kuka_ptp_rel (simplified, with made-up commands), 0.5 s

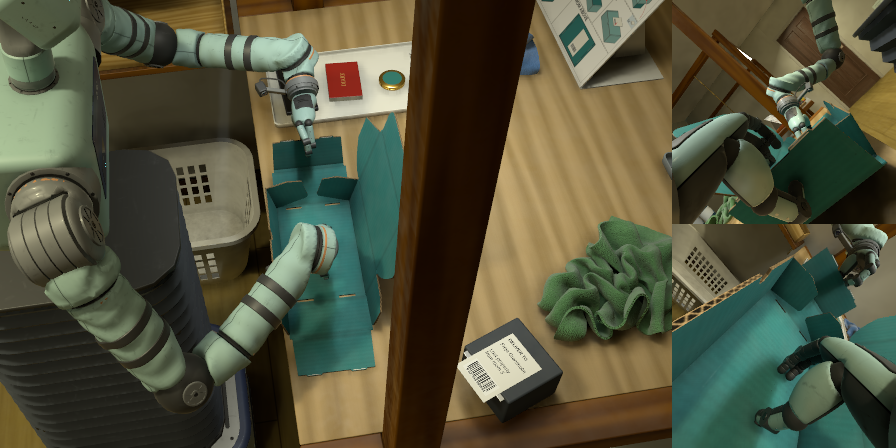R joints 23 23 -28 105 73 -86 -18, 422 -69 816, 17 -1 -99, 18 98 2, 47, tips 13 10 105, 17 68 105, 3 70 105. L joints 22 38 -19 94 132 -80 -52, 420 128 890, 2 -58 -81, -2 81 -58, 29, tips 13 -11 91, 13 -67 92, 5 -37 62. Torso joints 274. Base. Camera 309 -953 2082, 9 60 -79, 99 -17 -1

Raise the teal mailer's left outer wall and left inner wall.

R: GRIP(47.6)
R: SET_thumb({thumb_x -0.2, thumb_y -1.0, thumb_z -0.4})
R: SET_index({index_x -0.2, index_y 1.7, index_z -0.8})
L: PTP_REL {A1 6.44, A2 -3.41, A3 -7.80, A4 6.65, A5 -14.88, A6 8.35, A7 12.47}
L: GRIP(27.8)
